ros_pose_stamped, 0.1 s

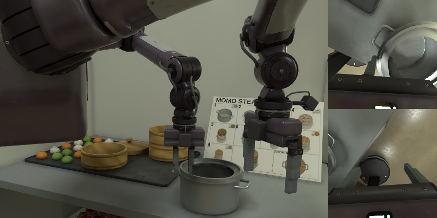R 473 -177 182, 0 0 -100, 0 -100 0, 110. L 426 112 102, 0 0 -100, 94 -35 0, 28. Base. Camera 61 -628 400, 37 92 -15, 93 -38 1
right_pose: {position: {x: 0.4729, y: -0.1773, z: 0.1824}, orientation: {x: -1.000, y: 0.000, z: 0.001, w: 0.000}}
right_gripper: {position: 0.1100}
left_pose: {position: {x: 0.4259, y: 0.1124, z: 0.1017}, orientation: {x: 0.821, y: 0.571, z: 0.000, w: 0.000}}
left_gripper: {position: 0.0283}
base: {forward: 0.0000, left: 0.0000, turn_left: 0.000}

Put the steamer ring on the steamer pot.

right_pose: {position: {x: 0.4728, y: -0.1770, z: 0.1821}, orientation: {x: -1.000, y: 0.000, z: 0.000, w: 0.000}}
left_pose: {position: {x: 0.4261, y: 0.1116, z: 0.1011}, orientation: {x: 0.821, y: 0.571, z: 0.000, w: 0.000}}
left_gripper: {position: 0.0403}
base: {forward: -0.0002, left: 0.0001, turn_left: 0.000}
